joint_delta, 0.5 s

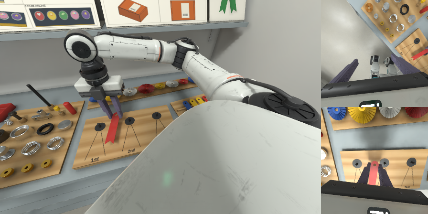R joints 89 40 -77 104 93 -103 111, 443 -171 73, -1 -1 -100, -73 -68 1, 29. L joints 133 44 -99 103 -55 103 -102, 382 198 248, 0 0 -100, 30 -95 0, 128. Torso joints 284. Base. Head -52 46. Camera 120 -63 415, 43 -55 -72, -78 -62 0

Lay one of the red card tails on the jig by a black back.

R498363481364465523537495 L499501500501500499500500 B500500500 E500500
